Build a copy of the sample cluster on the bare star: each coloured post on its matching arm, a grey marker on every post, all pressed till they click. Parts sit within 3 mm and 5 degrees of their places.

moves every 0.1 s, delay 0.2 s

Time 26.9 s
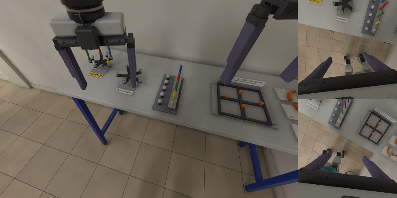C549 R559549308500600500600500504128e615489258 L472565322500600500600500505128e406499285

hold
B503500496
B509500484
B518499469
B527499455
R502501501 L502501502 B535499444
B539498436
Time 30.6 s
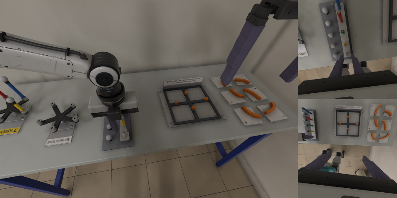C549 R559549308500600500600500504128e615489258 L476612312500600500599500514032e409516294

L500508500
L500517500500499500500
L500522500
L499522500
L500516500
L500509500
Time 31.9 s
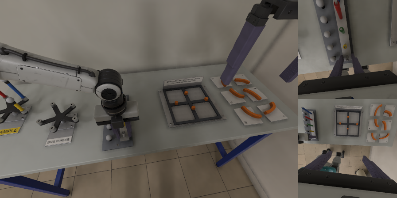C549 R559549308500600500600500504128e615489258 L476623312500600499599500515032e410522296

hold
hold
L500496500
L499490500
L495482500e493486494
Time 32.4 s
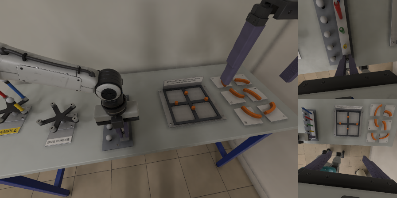C549 R559549308500600500600500504128e615489258 L476622312500600499599500515011e410522296

L487476500
L473477501
L459482502
L452488502
L450491502e464497471
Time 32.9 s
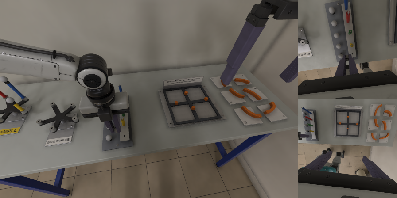C549 R559549308500600500600500504128e615489258 L464611313500600500599500515011e398516288

L450493503
L450494503
L449496502
L450497502e476505469
L450498503e479507470
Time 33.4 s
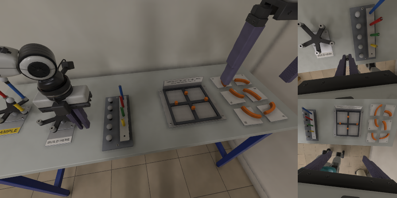C549 R559549308500600500600500504128e615489258 L436608314501600499599499515011e379518270

L451498503e479516470
L456500502
L464501502
L475501502
L485501501
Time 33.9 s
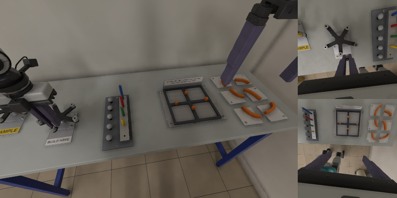C549 R559549308500600500600500504128e615489258 L411607316501600499599499515011e369524256

L493501500
L498500500
L500500500
hold
L500501500
L500505500
L500509500
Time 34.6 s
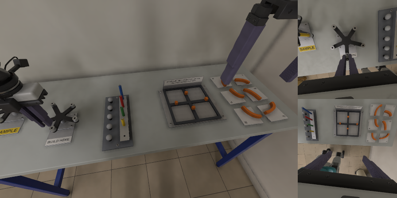C549 R559549308500600500600500504128e615489258 L407607316500600499599500515011e368525254

L500510500
L500507501501500500500
L500503500
L500501500
hold
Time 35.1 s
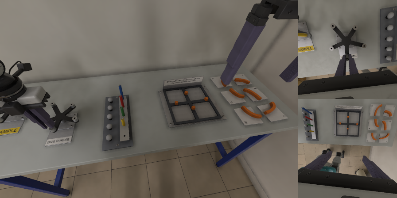C549 R559549308500600500600500504128e615489258 L406611316500600500599500515011e368526254

hold
L500504500
L500508500
L500510500
L500512500
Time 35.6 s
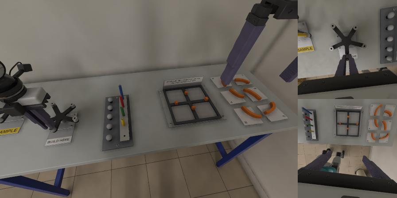C549 R559549308500600500600500504128e615489258 L406612316500600500599500515011e368526255

L500512500
hold
hold
hold
L501505500
L501499500
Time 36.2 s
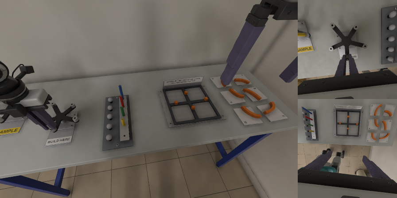C549 R559549308500600500600500504128e614489259 L406613317500600500599500515011e368527256

L501498500
hold
L501497501
hold
L501497501500500500521
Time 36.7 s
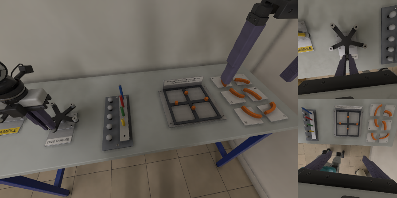C549 R559549308500600500600500504128e615489258 L406613316500600500599500515011e368527255

hold
hold
hold
hold
hold
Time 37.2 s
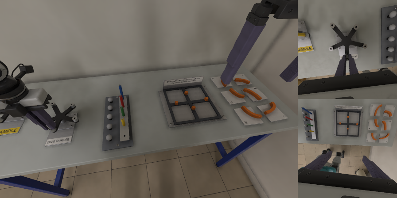C549 R559549308500600500600500504128e615489258 L407613316500600500599500515019e368526255

L499500499
L499495499
L500487499e500495498
L500476500e500492497
L501468500e500490496
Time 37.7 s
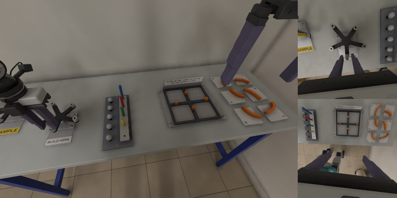C549 R559549308500600500600500504128e615489258 L407610316500600500599500515032e368525254

L509463501e502488500
L518464502e506486508
L532477504e511485518
L544492506e517485528
L549503507e520488532
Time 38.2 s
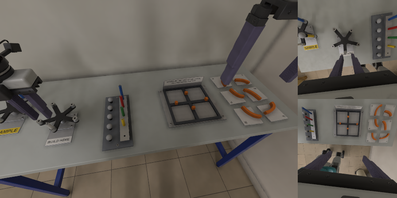C549 R559549308500600500600500504128e615489258 L412592317500600500599500515032e370519257

L549508507e522491532
L548512506e524494532
L548514506e527497532
L547515507e529499531
L546516507e531501530
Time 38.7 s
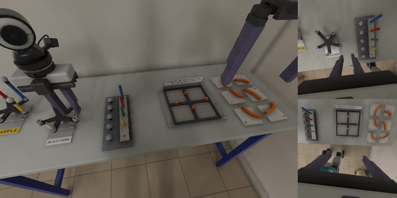C549 R559549308500600500600500504128e615489258 L439596320499600499599501515032e384514276

L546517506e532502528
L545518506
L539517505
L532515505
L522511504
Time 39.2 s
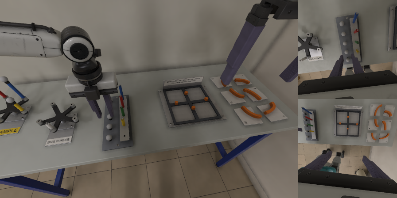C549 R559549308500600500600500504128e614489258 L465605323499600499599501515032e403516291

L513507502
L506503500
hold
hold
hold
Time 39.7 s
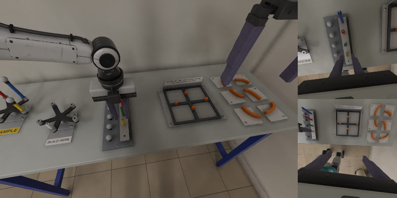C549 R559549308500600500600500504128e615489258 L474609324500600499599500515032e409518295

hold
hold
L499511500
L499522500
L500527501e504510504
L500527501
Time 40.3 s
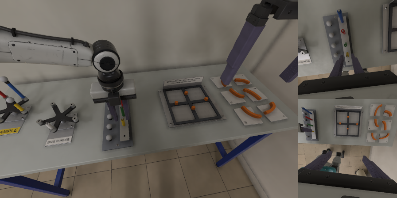C549 R559549308500600500600500504128e615489258 L473614324500600500599500515032e409521295

L500521500
L500512499
hold
hold
hold
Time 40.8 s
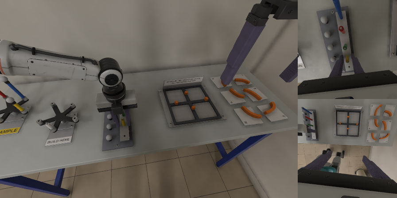C549 R559549308500600500600500504128e615489258 L473623324500600500599500515032e411525297

L500500501500500500468
hold
hold
hold
hold
hold
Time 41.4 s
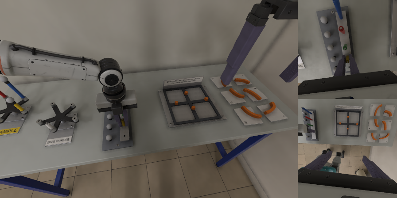C549 R559549308500600500600500504128e615489258 L473623325500600500599500515011e411525297

L500497500
L500493500
L497486500
L490479500
L477477501
L462481501e469489481
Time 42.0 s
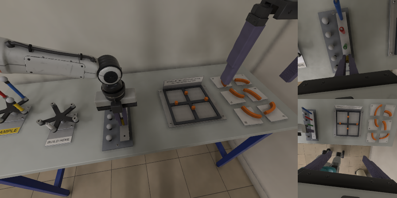C549 R559549308500600500600500504128e615489258 L472619324500600500599500515011e408522295

L452486502e464491476
L448489502e464496474
L448491502e467499474
L448493503e469502473
L451495502e474503475
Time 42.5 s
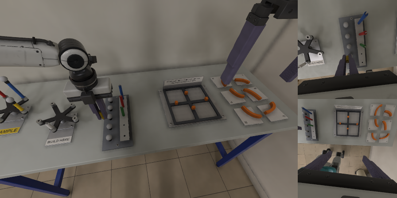C549 R559549308500600500600500504128e615489258 L449609326501600500599499515011e389518282

L458496502e480501478
L468498502
L480500501
L489500501
hold
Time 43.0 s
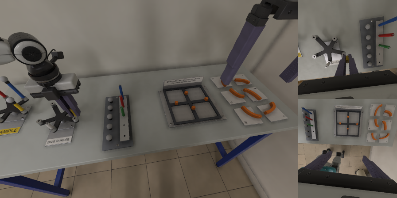C549 R559549308500600500600500504128e615489258 L426607327500600500599500515011e379520272

L499500500
hold
hold
L500505500
L500510500
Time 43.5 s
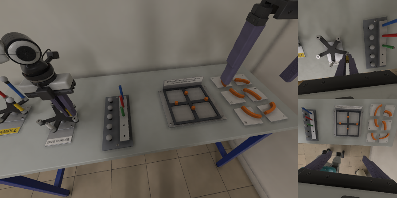C549 R559549308500600500600500504128e615489258 L424607327500600500599500515011e379520271

L500510500
L500507500
L500504500501500500500
hold
hold
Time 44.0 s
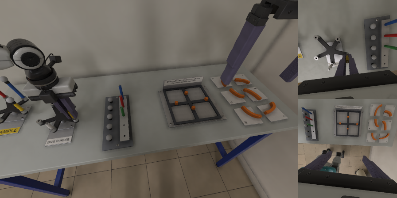C549 R559549308500600500600500504128e615489258 L424612327500600500599500515011e379522272

hold
L500503500
L500507500
L500511500
L500512500
hold
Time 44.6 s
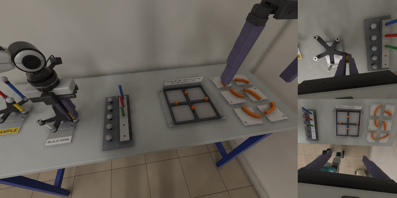C549 R559549308500600500600500504128e615489258 L424613327500600500599500515011e379523272

L500512499
hold
hold
L500505500
L500499500
L500498500
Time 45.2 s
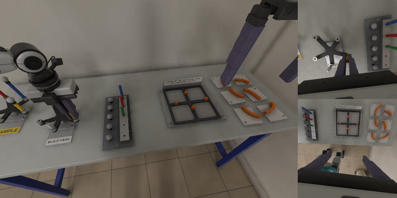C549 R559549308500600500600500504128e615489258 L424613328500600500599500515011e379523273

hold
hold
hold
L500498500500500500521
hold
hold
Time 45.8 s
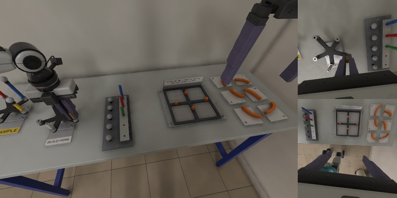C549 R559549308500600500600500504128e615489258 L424613327500600500599500515011e379523272

hold
hold
hold
L500499500
L500494500e501495500
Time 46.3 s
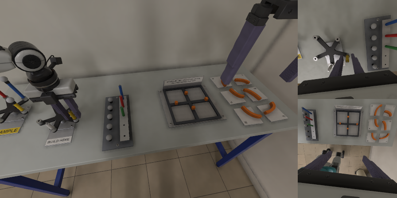C549 R559549308500600500600500504128e615489258 L424613327500600500599500515032e379523272

L500487499e500493498
L500478499e499492496
L500469500e499488494
L501461500e500485494
L504458500e502485496
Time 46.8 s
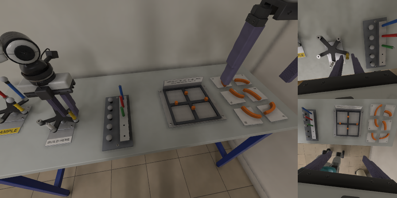C549 R559549308500600500600500504128e615489258 L424603327500600500599500515032e378519270

L518473504e510486507
L534492508
L543505510
L546511509
L545513509
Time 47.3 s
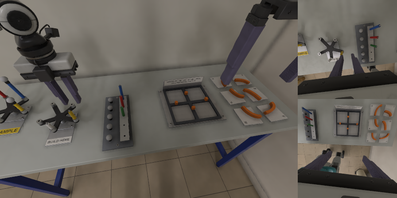C549 R559549308500600500600500504128e615489258 L437592330500600500599500515032e386513277

L544514510e531500525
L544514510
L542515509
L536516508
L530515507
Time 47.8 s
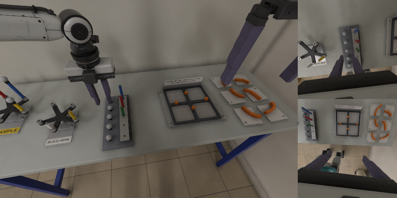C549 R559549308500600500600500504128e614489258 L462600335499600499599501515032e404514291

L519512504
L510509502
L504505501
hold
hold
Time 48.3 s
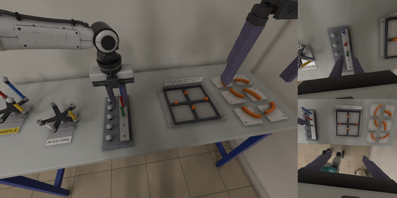C549 R559549308500600500600500504128e615489258 L472606337500600500599500515032e412518296

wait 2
L500507500e501499500
L500516500
L500525499
L500531500
L500529500
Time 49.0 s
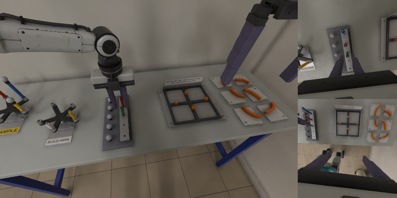C549 R559549308500600500600500504128e615489258 L472610337500600500599500515032e413521297

L500523500
L500515500
L500508500
hold
hold
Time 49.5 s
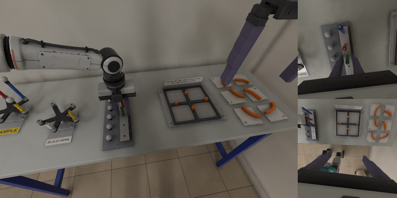C549 R559549308500600500600500504128e615489258 L472623337500600500599500515032e414527298

L500500500500500500468
hold
hold
hold
hold
hold
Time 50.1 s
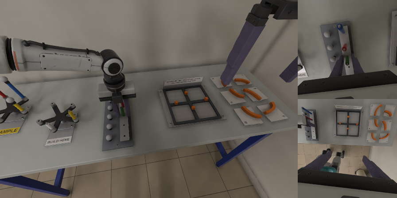C549 R559549308500600500600500504128e615489258 L472623337500600500599500515012e414527298

L500499500
L500495500
L499489500
L497479499e495486496
L492471498e491481493
L479466497e479481487
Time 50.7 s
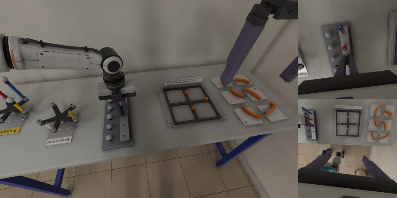C549 R559549308500600500600500504128e615489258 L471620337500600500599500515011e413524297

L467466495e471482482
L459470493e466486478
L454476492e465490475
L452480492e466493473
L451483492e468496472
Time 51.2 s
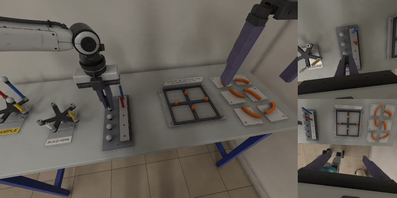C549 R559549308500600500600500504128e615489258 L455602334500600500599500515011e397515287

L450486492e469499471
L449489492e471502470
L448492492e474504470
L448495492e477506471
L448498492e479508472
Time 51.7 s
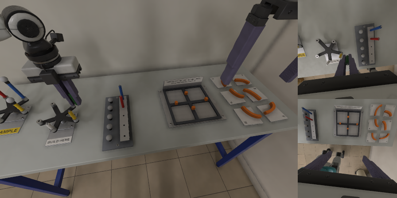C549 R559549308500600500600500504128e615489258 L427594330501600500599499515011e379515270

L449503492e481510472
L450510492e484512475
L453517493e487514479
L464524494e491513485
L477527496e495510492
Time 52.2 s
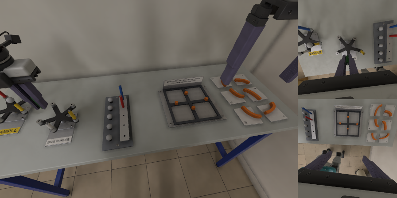C549 R559549308500600500600500504128e615489258 L399596326501600500599499515011e369522256

L488522499
L496515500
L500507500
hold
L500500500
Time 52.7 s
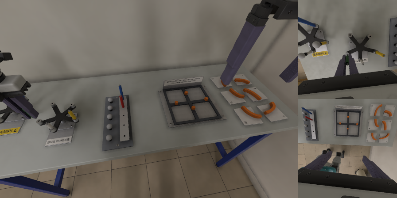C549 R559549308500600500600500504128e615489258 L389608324500600500599500515011e368525254

hold
L500501500
L500505500
L500509500
L500509500
L500507500
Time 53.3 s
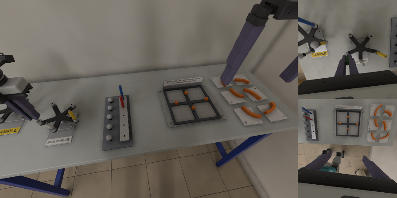C549 R559549308500600500600500504128e615489258 L389610324500600500599500515011e368526255

hold
L500501500
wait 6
L500503499
L500507500
L500511500
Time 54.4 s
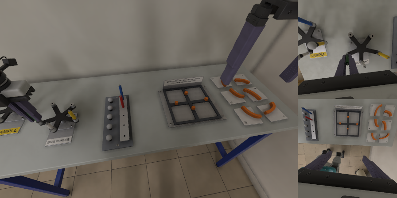C549 R559549308500600500600500504128e615489258 L389612324500600500599500515011e368527255

L500511500e499509500
L500512499e499509500
Le500503501
hold
hold
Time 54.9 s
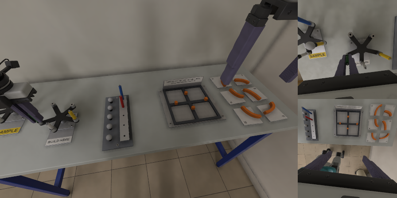C549 R559549308500600500600500504128e614489259 L389614325500600500599500515011e367529256

L500505499
L500499500
L500498500
L500497500
hold
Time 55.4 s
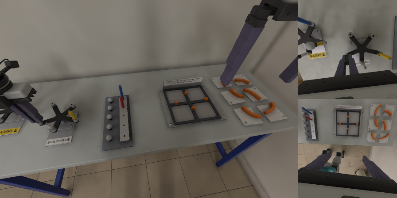C549 R559549308500600500600500504128e615489258 L390614324500600500599500515011e368528254

hold
L500497500500500500521
hold
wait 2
L500499499
hold
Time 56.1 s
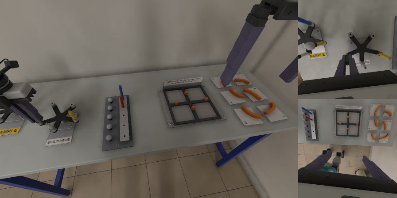C549 R559549308500600500600500504128e615489258 L389613324500600500599500515031e367528255

L500498499
L500491499
L500482500
L500473500
L500463500
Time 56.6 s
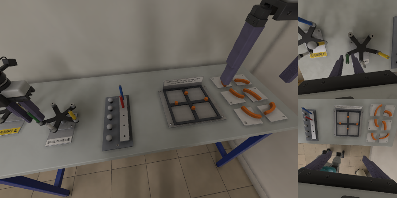C549 R559549308500600500600500504128e615489258 L389610324500600500599500515032e367528254

L500456500
L510462503e504486504
L528477509e509485515
L542491514e513488524
L546499515e516490528
